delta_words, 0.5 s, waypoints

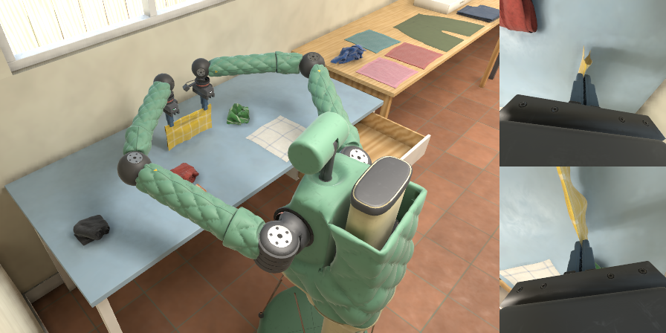R -229 1074 1667, 0 100 0, -69 0 72, 2. L -374 1072 1527, 0 100 0, -69 0 73, 2. Base. Camera 2031, -1 66 75, 100 1 0

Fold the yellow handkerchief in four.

R right 68 near 24 tipaway 0 close 2 L right 67 near 24 tipaway 0 close 2 B500500500
